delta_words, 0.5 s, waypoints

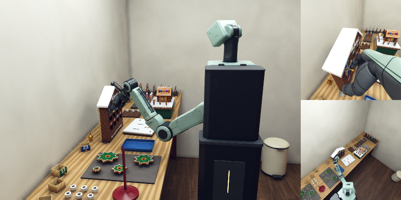R -262 524 1628, -58 82 -2, 9 8 99, 42, tips 19 14 149, 19 98 150, 8 52 90, -13 48 79. Base. Camera 1611, -1 28 96, 100 2 0

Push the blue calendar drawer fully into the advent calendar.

R left 12 away 2 tipaway 0 open 1t500500500i500501500m500500500r500500500 B499500500
